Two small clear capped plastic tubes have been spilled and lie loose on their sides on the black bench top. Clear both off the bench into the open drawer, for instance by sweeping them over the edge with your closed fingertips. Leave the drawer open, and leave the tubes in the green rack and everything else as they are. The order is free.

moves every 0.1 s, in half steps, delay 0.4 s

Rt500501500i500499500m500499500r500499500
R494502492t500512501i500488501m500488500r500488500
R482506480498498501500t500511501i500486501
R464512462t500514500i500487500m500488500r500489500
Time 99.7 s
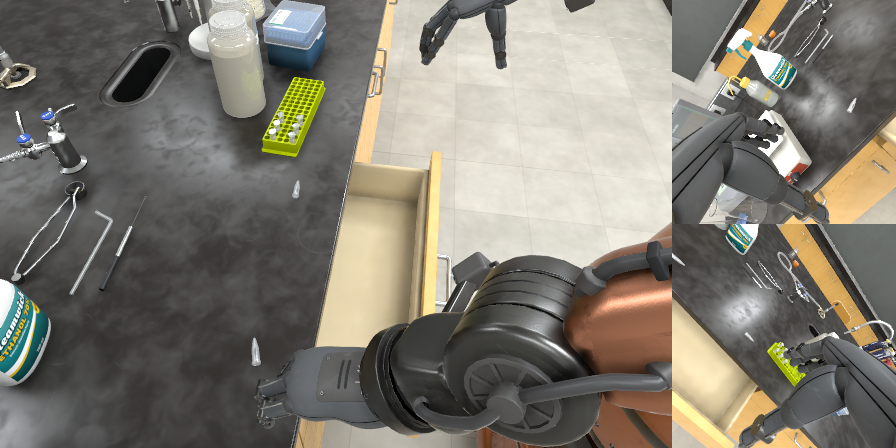C552 R541584389499600500401499517081t513490603i518589604m503590605r489590602e630497384 L497597280500600500599500483081t513510603i518411604m503411605r489410602e580505258

R447518443496496502500t500512500i500489500m500488500r500489500
R436524430495494503500t500513500i500488500m500488500r500488500
R431526424495492504500t500513500i500488500m500488500r500488500
R430528422494492505500t500512500i500488500m500488500r500488500
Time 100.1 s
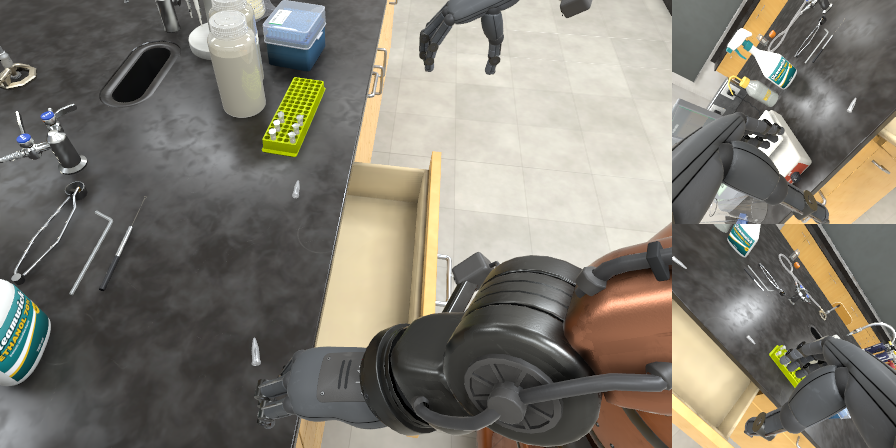C552 R538585386499600499401499516065t513500604i518577605m503579605r489579602e628497384 L497598280500600500599500483081t513510603i518411604m503411605r489410602e580505258

R430530420492492506500t500510500i500488500m500488500r500488500 L502498499
R429532423491490504500t500509500i500488500m500488500r500487500
R429532423494490505500t500510500i500494500m500494500r500494500
R429534425492490506500t500503500i500496500m500494500r500494500
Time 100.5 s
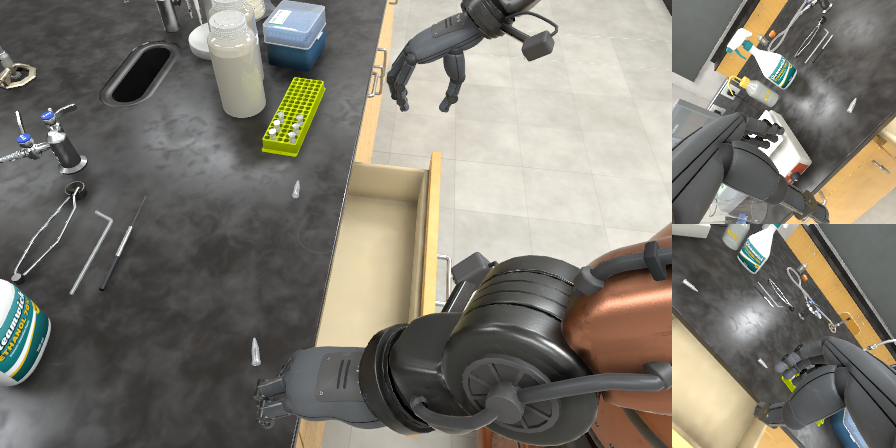C552 R524591370497600496401498512036t513515604i518562605m503565605r490565602e614499381 L497598280500600500599500483081t513510603i518411604m503411605r489410602e580505258

R430534422492490506500t500504500
R430538427492490506500t500503499i500496499m500498499
R430540427492488506500t501511496i500493497m500497498
R431544428492490506500t500501500i500500499m500499500
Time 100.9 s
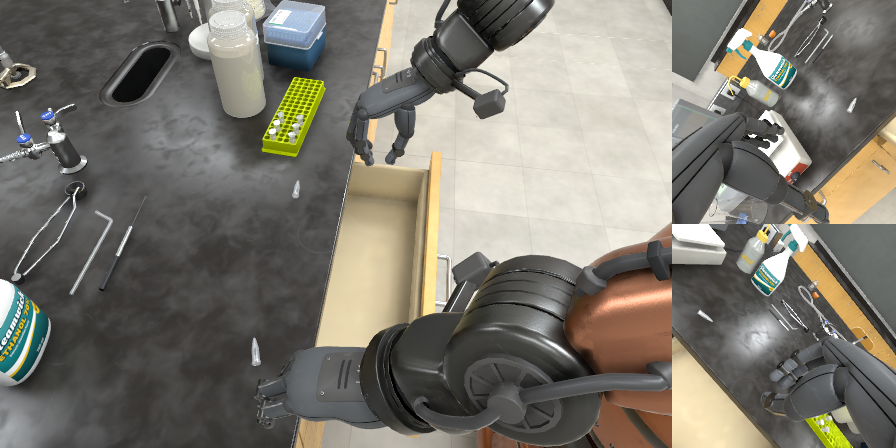C552 R509598353494599489400495505013t513526605i518551606m503553606r489553603e597505373 L497597280500600500599500483081t513510603i518411604m503411605r489410602e580505258

R433548428492490506500t500499501i500503501
R435550427492490506500
R435554431491492504500
R435560433493494503500
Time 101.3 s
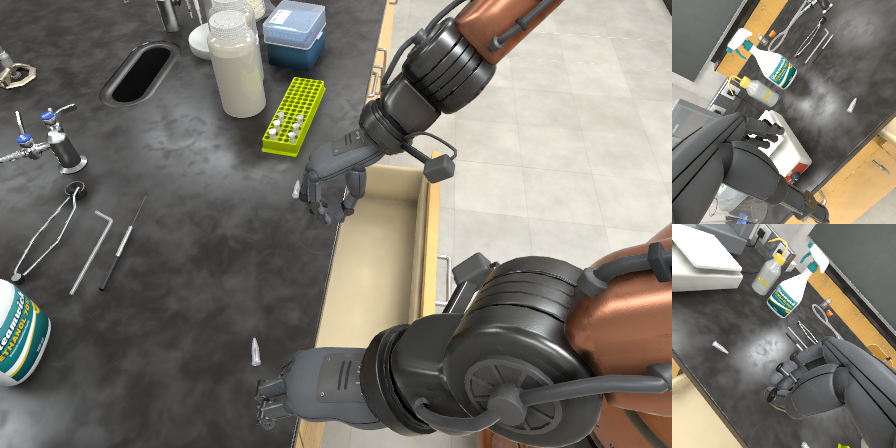C552 R494607336492598482400491497002t513533603i518545604m503549604r489550603e582515364 L497597280500600500599500483081t513510603i518411604m503411605r489410602e580505258

R437566437495494504500
R445570440497494504500
R453572447497496504500
R464564462
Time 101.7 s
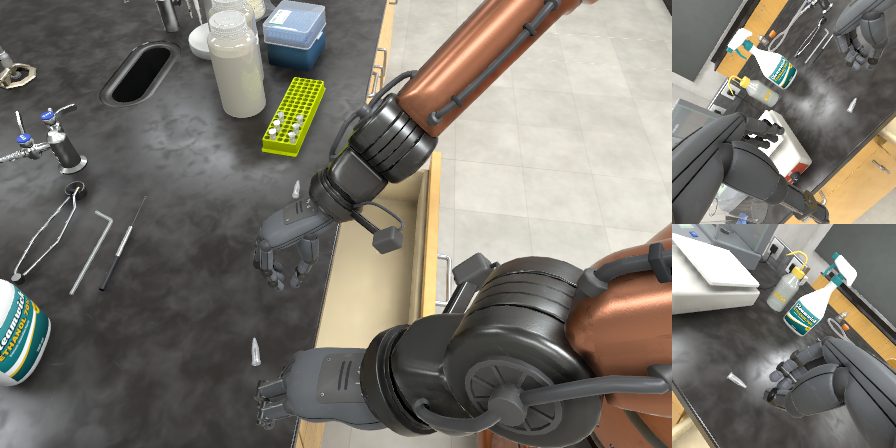C552 R480618320491597476401488491007t513530604i518550605m503549605r489550603e569532360 L497597280500600500599500483081t513510603i518411604m503411605r489410602e580505258

R475548474
R487526486
R496510495
hold
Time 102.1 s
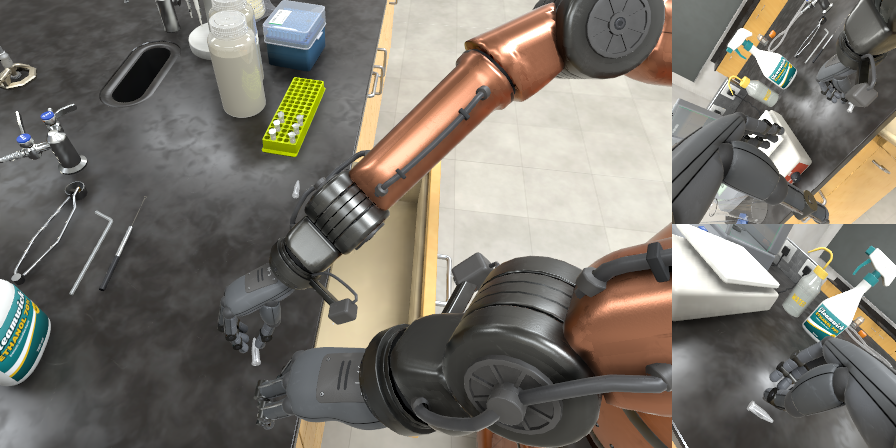C552 R469633308490596473402486488007t513530604i518550606m503549605r489550603e561557357 L497597280500600500599500483081t513510603i518411604m503411605r489410602e580505258

hold
hold
R500502500
R496506497
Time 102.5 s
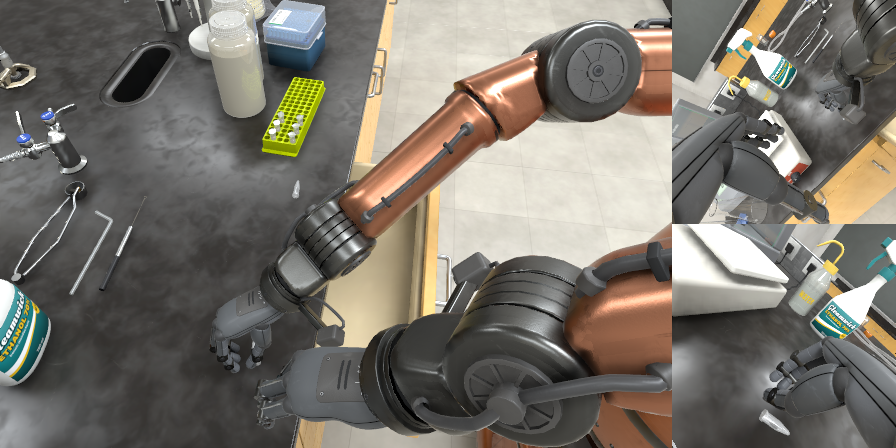C552 R467639306489596473402486489007t513530604i518550606m503549605r489550603e559567353 L497597280500600500599500483081t513510603i518411604m503411605r489410602e580505258

R496508495
R494508496
R495508498
R495508498
R496508497
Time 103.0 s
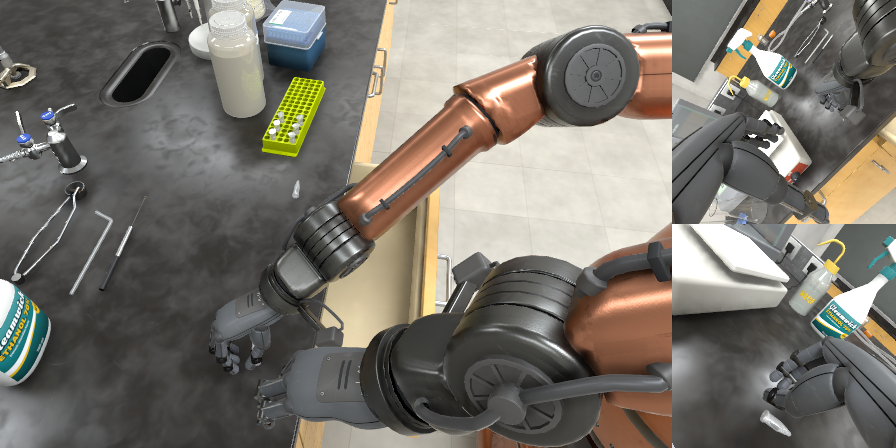C552 R466640305490596473402486488007t513530604i518550606m503549605r489550603e559569352 L497597280500600500599500483081t513510603i518411604m503411605r489410602e580505258

R499510498
R500510500
R500510500
R500510500
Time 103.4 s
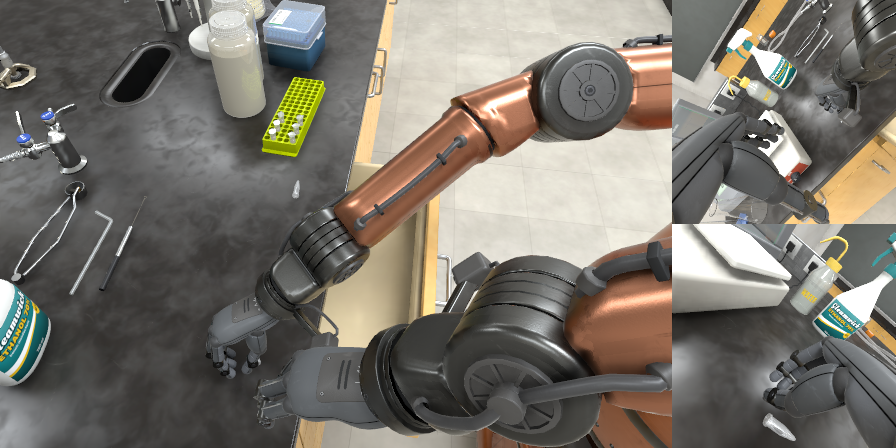C552 R465641305490596473402486489007t513530604i518550606m503549605r489550603e559573351 L497597280500600500599500483081t513510603i518411604m503411605r489410602e580505258

R500510500
R500510500
R502510499
R502510499
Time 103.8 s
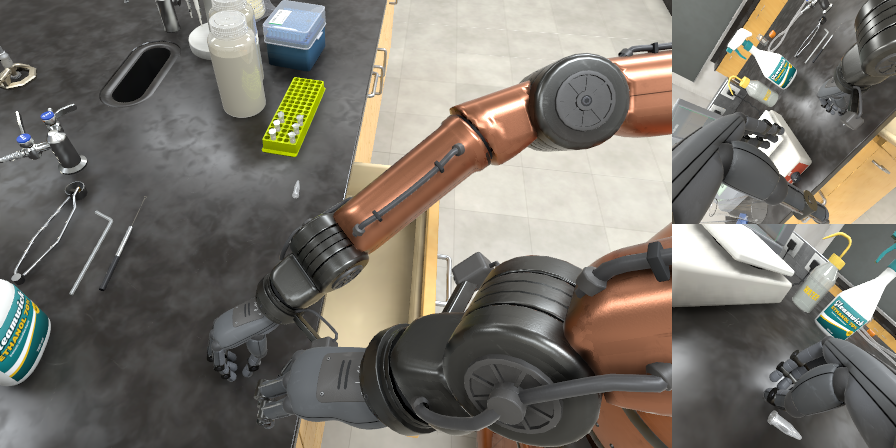C552 R465644305490596473402486489007t513530604i518550606m503549605r489550603e559575350 L497597280500600500599500483081t513510603i518411604m503411605r489410602e580505258

R500498500
hold
R500500500
R502500499
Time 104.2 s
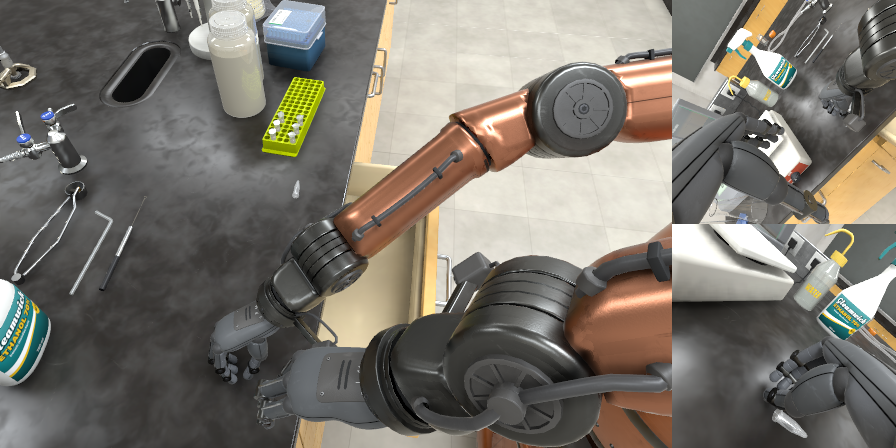C552 R465646305489596473402486489007t513530604i518550606m503549605r490550602e560577350 L497597280500600500599500483081t513510603i518411604m503411605r489410602e580505258

hold
hold
R507500510
R516502519500502500500
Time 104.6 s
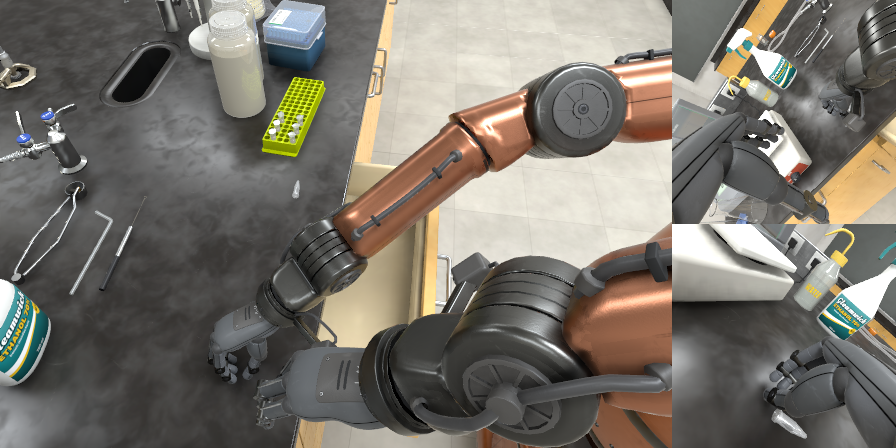C552 R465646305489596473402486489007t513530604i518550606m503549605r489550602e560577350 L497597280500600500599500483081t513510603i518411604m503411605r489410602e580505258

R524502528
R530502532
R536502538501500497500r500500499
R543504544503502496500
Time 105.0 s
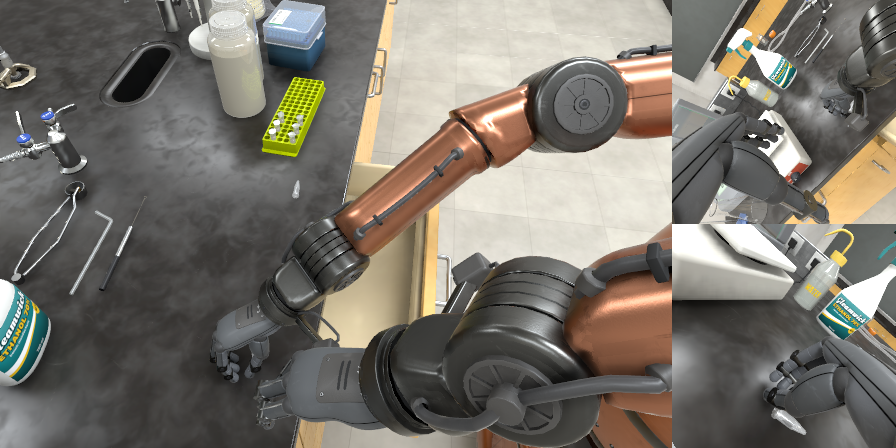C552 R466646306489596473402486489007t513530604i518550606m503549605r489550602e559576351 L497597280500600500599500483081t513510603i518411604m503411605r489410602e580505258

R552502555503504496500t499499500
R559500565505506496500t499498500
R561498569505508496500
R562498566505506496500r500500501
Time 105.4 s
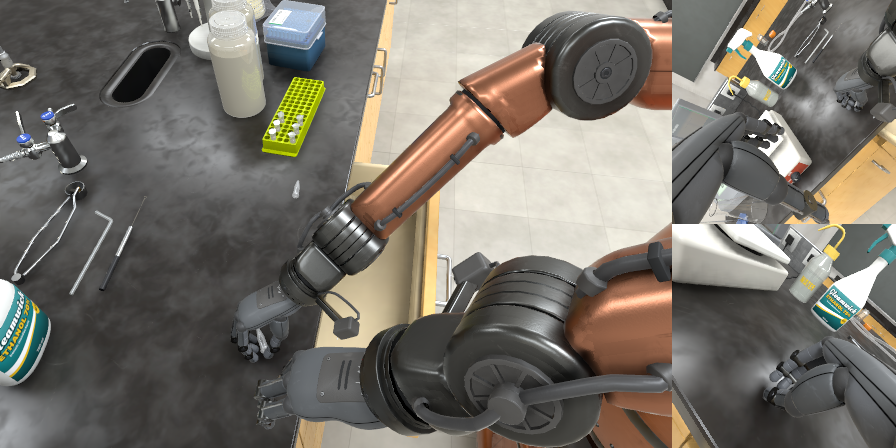C552 R472646313489596474402486489006t513531604i518550606m503549605r490550602e560564352 L497597280500600500599500483081t513510603i518411604m503411605r489410602e580505258

R563498563505502496500e514460493
R564498561505500496500
R564498561t500501500
R563498559
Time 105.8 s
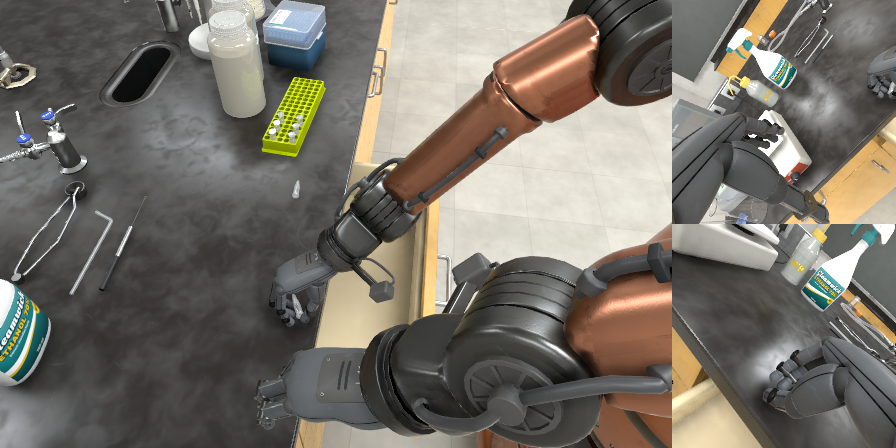C552 R484646326491597477401489493008t512529604i518550606m503549605r490550602e563549342 L497597280500600500599500483081t513510603i518411604m503411605r489410602e580505258

R552488549
R536476534
R520472519e512472507
R510474507
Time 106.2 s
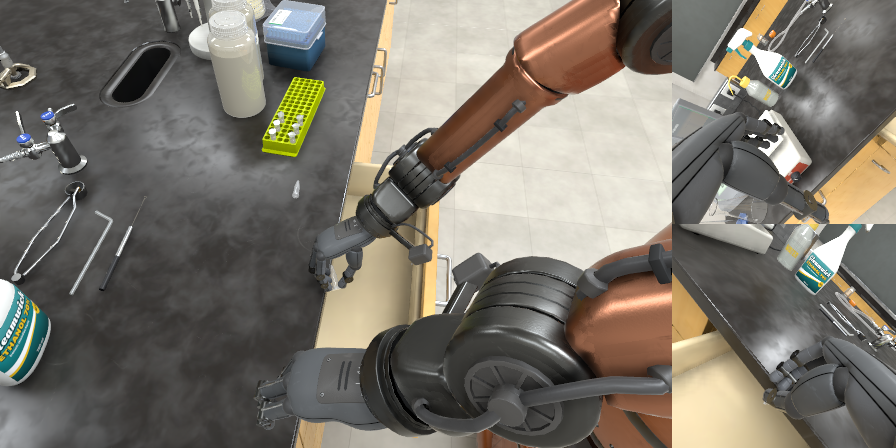C552 R498646340493597479401491493008t512529604i518550606m503549605r490550603e566541342 L497597280500600500599500483081t513510603i518411604m503411605r489410602e580505258

R503482501
hold
hold
hold
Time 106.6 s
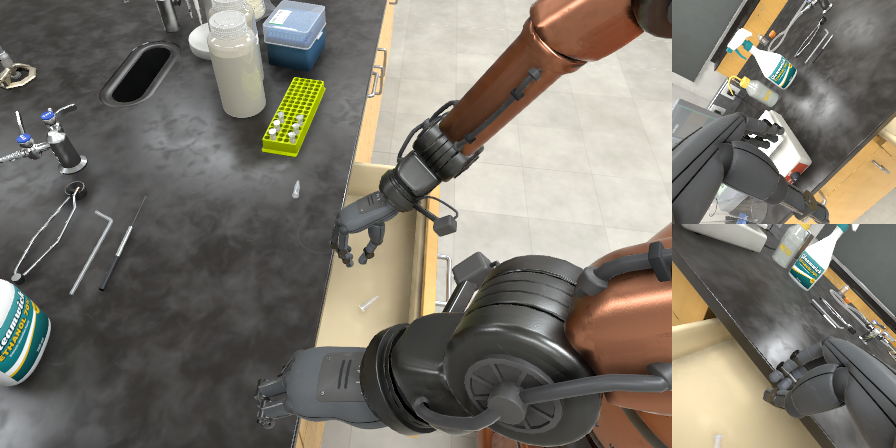C552 R505642346493597479401491493007t513530604i518550606m503549605r490550603e568535345 L497597280500600500599500483081t513510603i518411604m503411605r489410602e580505258

hold
hold
hold
hold
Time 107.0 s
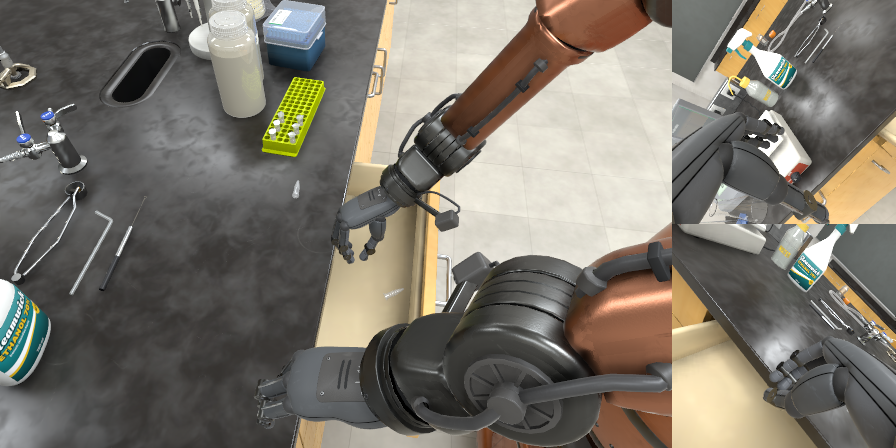C552 R505640347493598479401492493007t513530604i518550606m503549605r490550603e569533345 L497597280500600500599500483081t513510603i518411604m503411605r489410602e580505258

R493490510500504500500
R482480522500510500500
R468474539500518500500
R457474555500526500500
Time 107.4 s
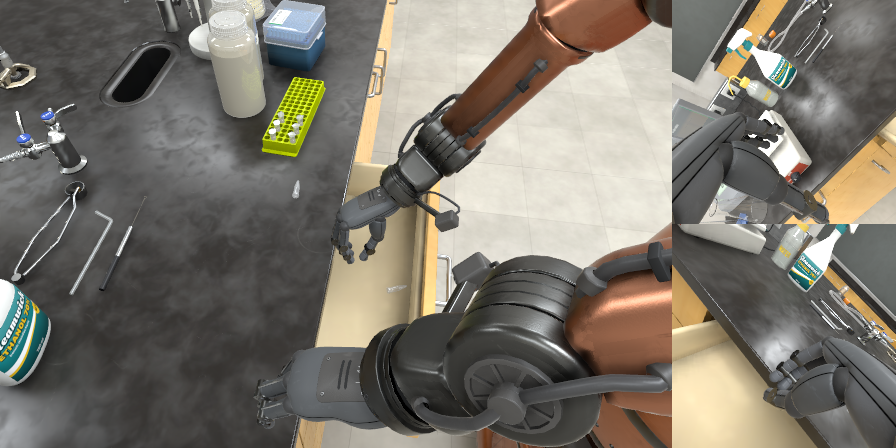C552 R505640347493598479401492493007t513530604i518550606m503549605r490550603e569533345 L497597280500600500599500483081t513510603i518411604m503411605r489410602e580505258

R452478562500530500500
R450486563500534500500
R449494561501534502500
R451500560501534502500
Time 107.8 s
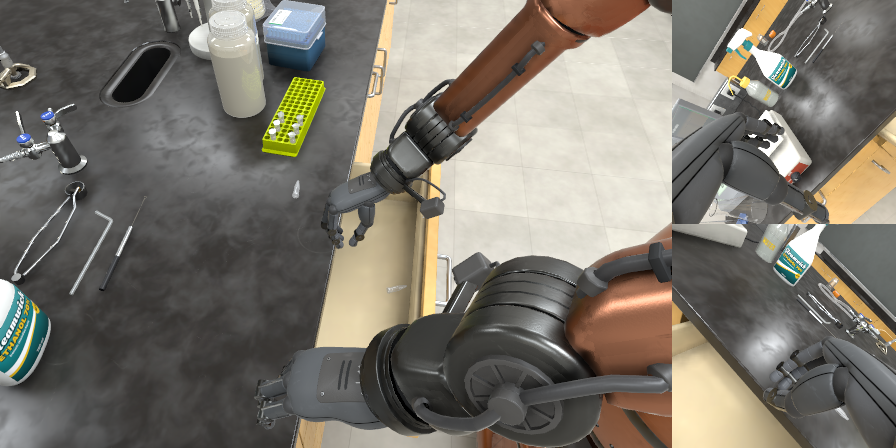C552 R499636353491598480400492503007t513530604i518550606m503549605r490550603e569532348 L497597280500600500599500483081t513510603i518411604m503411605r489410602e580505258

R450506563500534500500
R446510565500534500500
R447520567500530500500
R450528563501522502500
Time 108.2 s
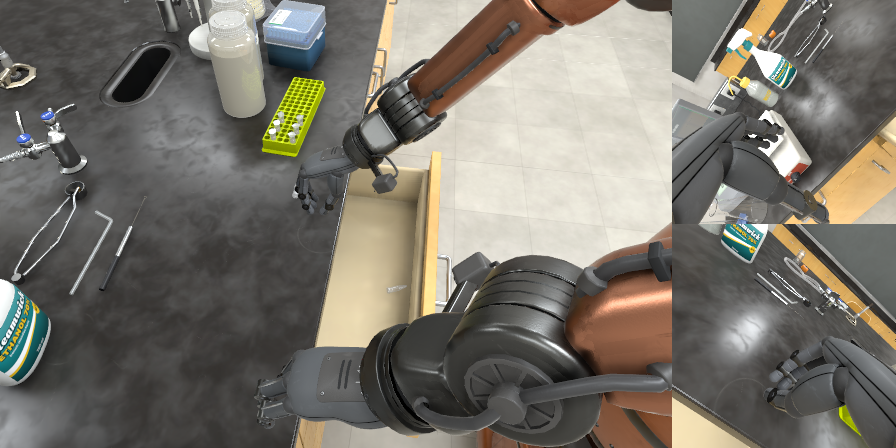C552 R488634366486598483404491527007t513530604i518550606m503549605r490550603e568534354 L497597280500600500599500483081t513510603i518411604m503411605r489410602e580505258

R463528548501512502500
R477524531
R489514514
hold
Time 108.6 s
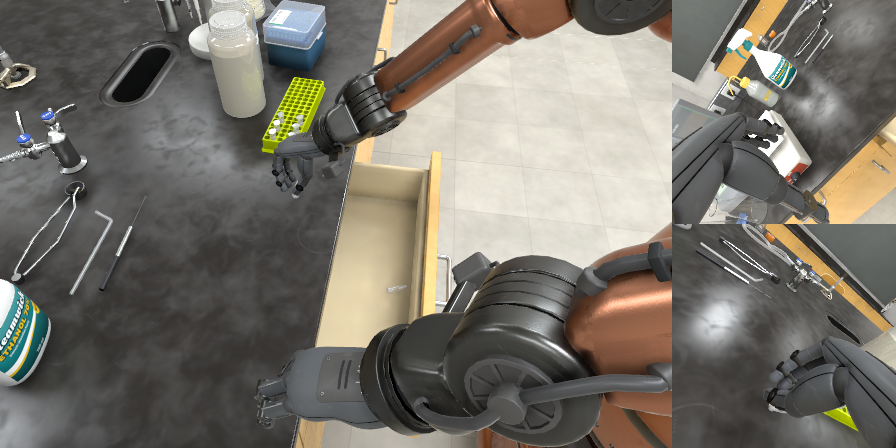C552 R477637380483598486413492549007t513530604i518550606m503549605r490550603e564543361 L497597280500600500599500483081t513510603i518411604m503411605r489410602e580505258

hold
hold
hold
hold
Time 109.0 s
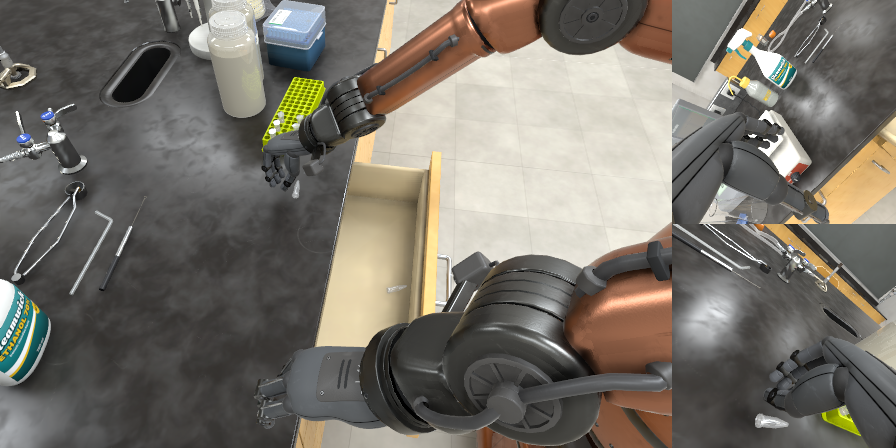C552 R472641386482597487415491552007t513530604i518550606m503549605r490550603e563553368 L497597280500600500599500483081t513510603i518411604m503411605r489410602e580505258

R498510496
R497522495
R497524495
R501518497
R513510500
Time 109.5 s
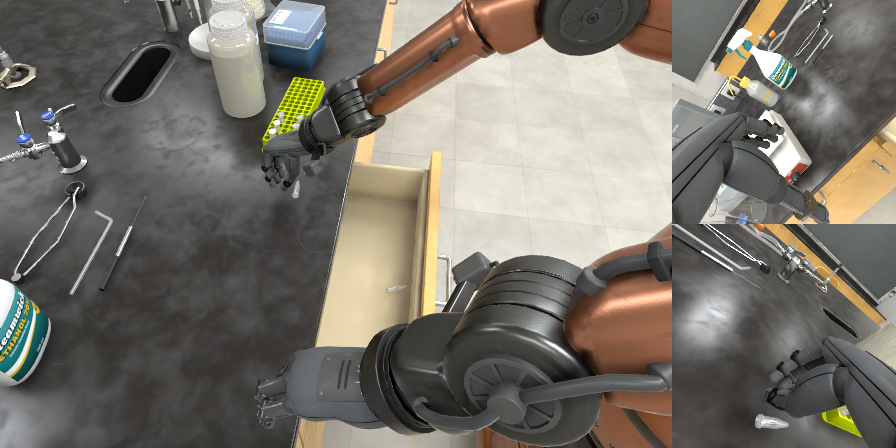C552 R472641386482597487415491552007t513530604i518550606m503549605r490550603e563553368 L497597280500600500599500483081t513510603i518411604m503411605r489410602e580505258

R528504502
R537498505
R545498507
R556498511500494500500e503470470
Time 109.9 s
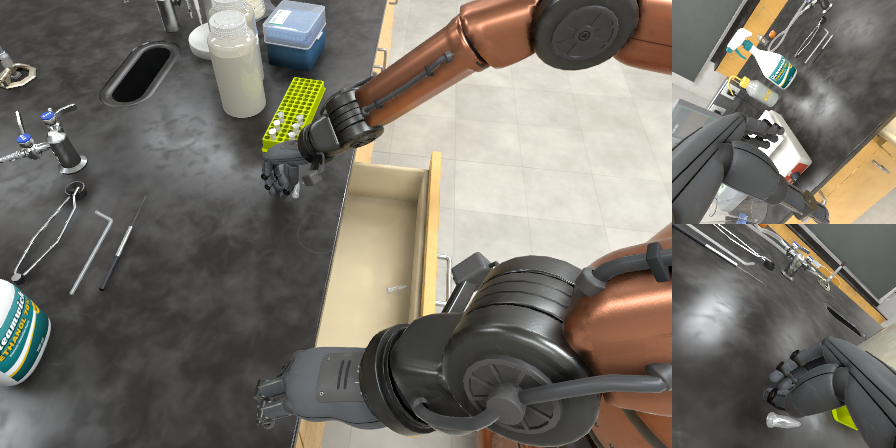C552 R472646385482597487415491552007t513530604i518550606m503549605r490550603e562557367 L497597280500600500599500483081t513510603i518411604m503411605r489410602e580505258

R567496515500488500500
R579498518500486500500
R587500521500486500500
R590498522500490500500
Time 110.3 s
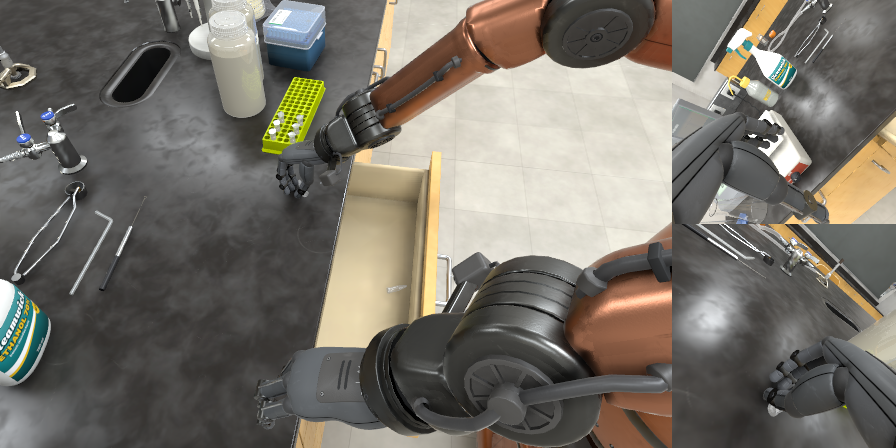C552 R479646386482597487415491552007t513530604i518550606m503549605r490550603e562552361 L497597280500600500599500483081t513510603i518411604m503411605r489410602e580505258

R586496524e509474496
R572488522
R553478515
R532472507
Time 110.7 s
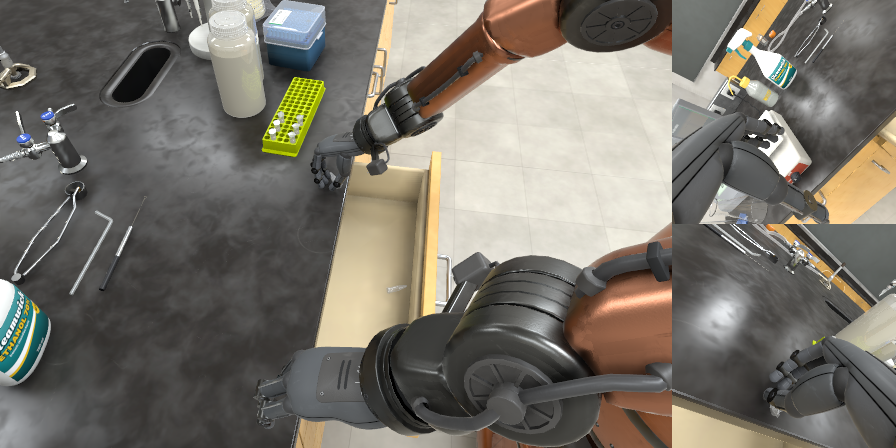C552 R495646390483597485410491543007t513530604i518550606m503549605r490550603e563545358 L497597280500600500599500483081t513510603i518411604m503411605r489410602e580505258

R512472503
R503482501
hold
hold
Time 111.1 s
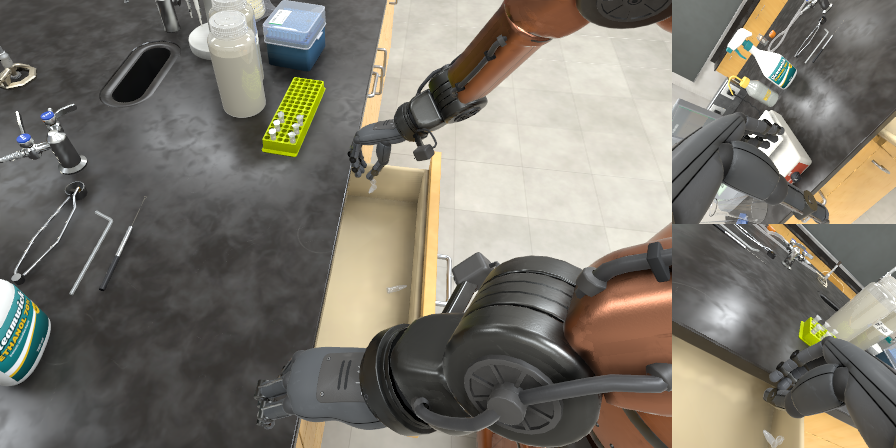C552 R511644394483597485409491541007t513530604i518550606m503549605r490550603e566539358 L497597280500600500599500483081t513510603i518411604m503411605r489410602e580505258

hold
hold
hold
hold
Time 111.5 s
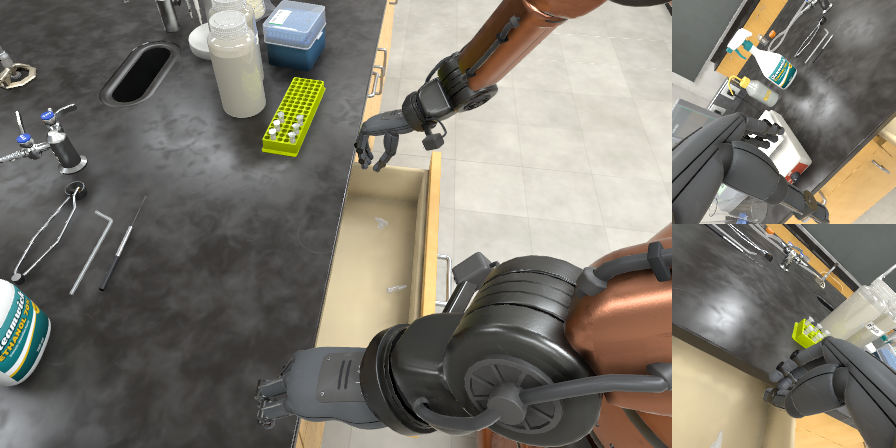C552 R512640395483597485409491541007t513530604i518550606m503549605r490550603e568535359 L497597280500600500599500483081t513510603i518411604m503411605r489410602e580505258

hold
hold
hold
hold
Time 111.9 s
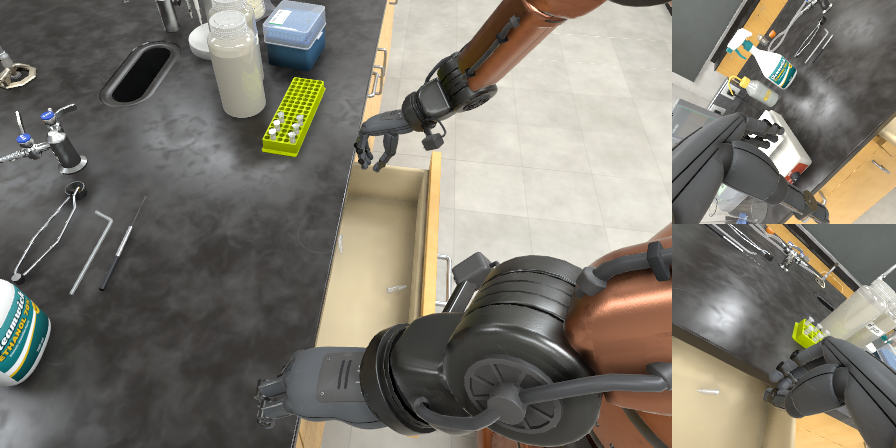C552 R512640395483597485409491541007t513530604i518550606m503549605r490550603e568535359 L497597280500600500599500483081t513510603i518411604m503411605r489410602e580505258

hold
hold
hold
hold
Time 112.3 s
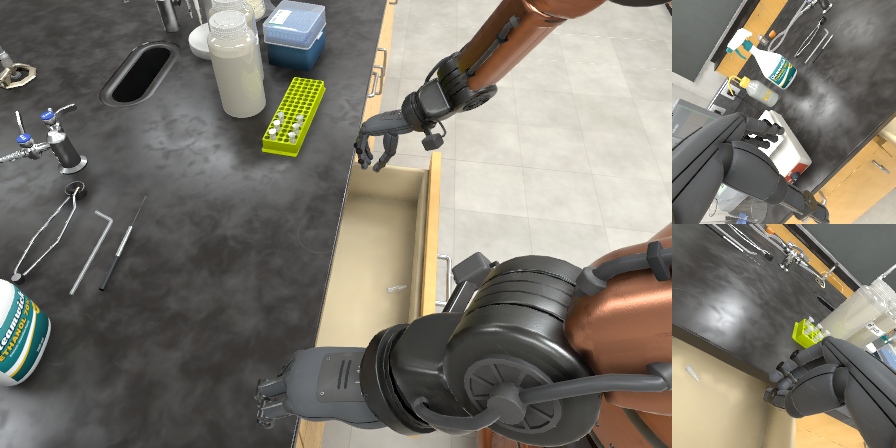C552 R512640395483597485409491541007t513530604i518550606m503549605r490550603e568535359 L497597280500600500599500483081t513510603i518411604m503411605r489410602e580505258

hold
R500482500t500488500i500512500m500512500r500508499
R500462500t500476500i500522500m500520500r500520500
R502438499t500466500i500532500m500532500r500529501e530448503
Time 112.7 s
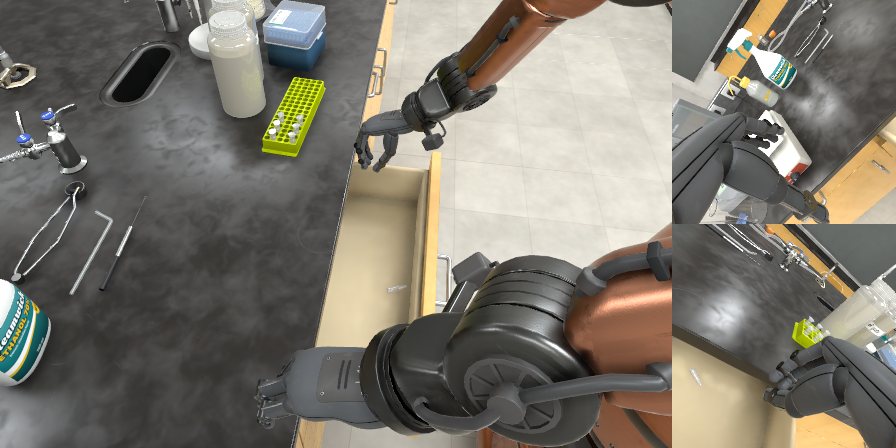C552 R512640395483597485409491541007t513530604i518550606m503549605r490550603e568535359 L497597280500600500599500483081t513510603i518411604m503411605r489410602e580505258

R503422501t500470498i500527499m500527500r500526501e540436505
R502414499m500521499r500518499e550430512
R500416500499500498500t500491498i500508498r500512498e555434518
R500432500r500508499
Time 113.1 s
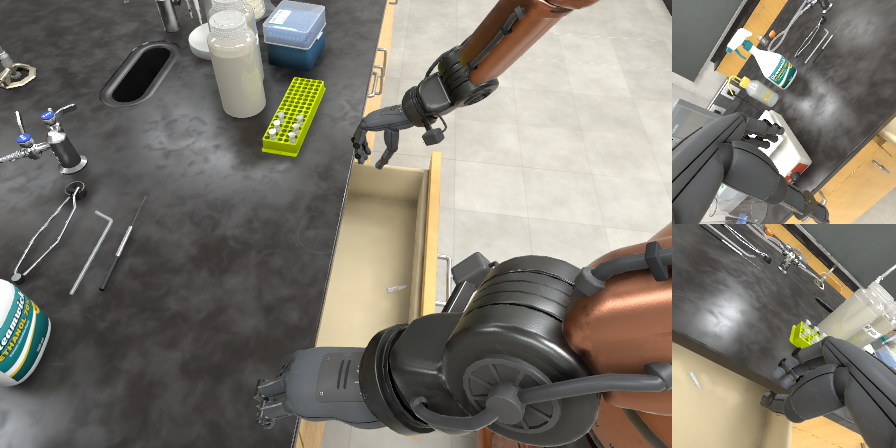C552 R512636395483597485409491541027t512520605i518560606m503559606r489558602e569532359 L497597280500600500599500483081t513510603i518411604m503411605r489410602e580505258

R500452500
R500476500
R500492500
hold
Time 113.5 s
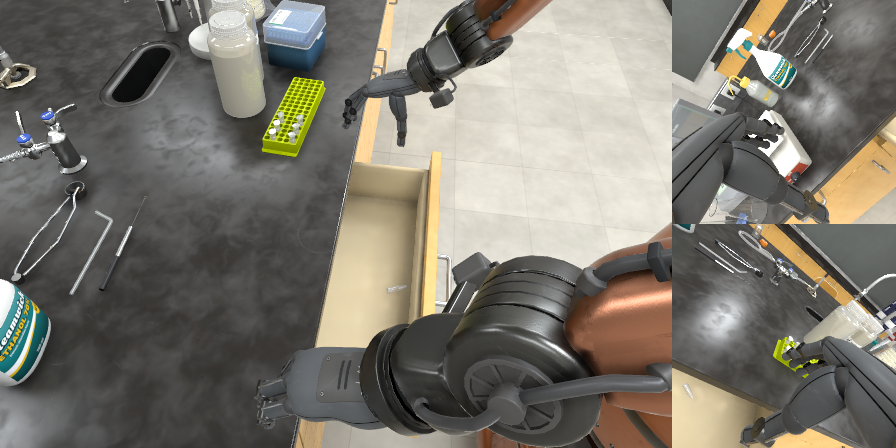C552 R512619395484597485409491541081t512491603i518587605m503588605r489586603e579518362 L497597280500600500599500483081t513510603i518411604m503411605r489410602e580505258

hold
hold
hold
hold
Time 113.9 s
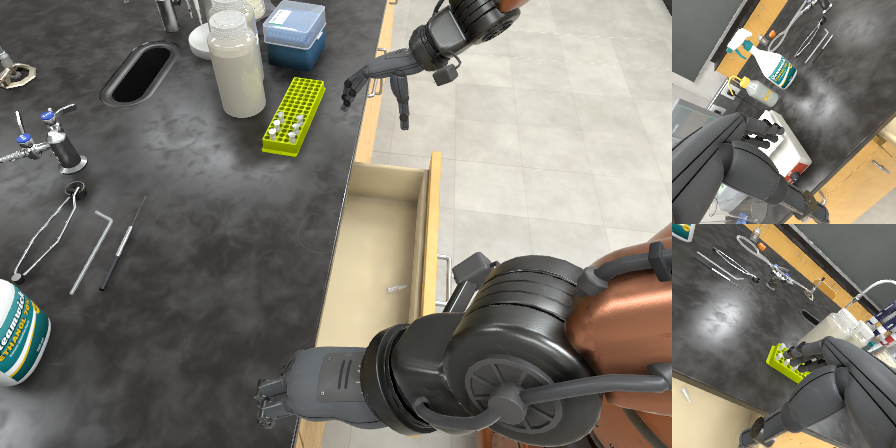C552 R512612395484598485409492541081t512489603i518589604m503589605r489591602e584513364 L497597280500600500599500483081t513510603i518411604m503411605r489410602e580505258

hold
hold
hold
hold
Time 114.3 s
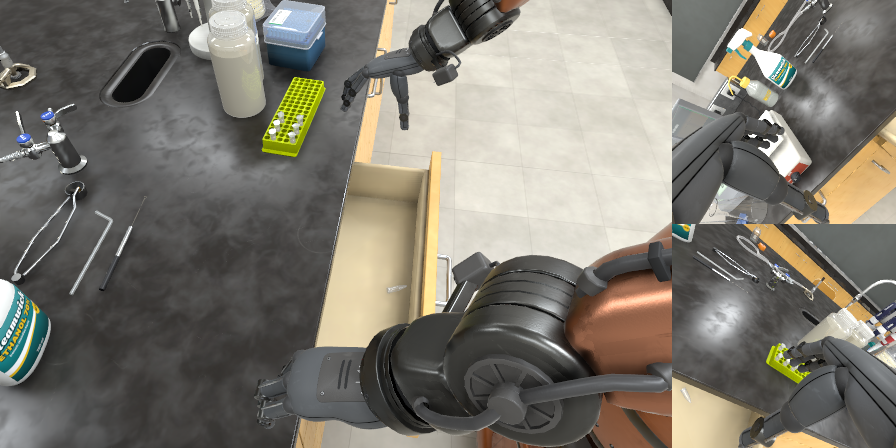C552 R512612395484598485409492541081t512489603i518589604m503589605r489591602e584513364 L497597280500600500599500483081t513510603i518411604m503411605r489410602e580505258

hold
hold
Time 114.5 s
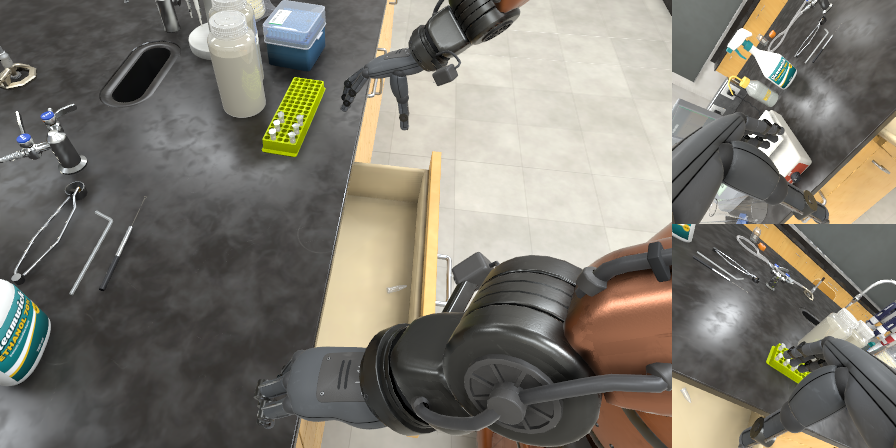C552 R512613395484598485409492541081t512489603i518589604m503589605r489591602e584513364 L497597280500600500599500483081t513510603i518411604m503411605r489410602e580505258

hold
hold
hold
hold
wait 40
done
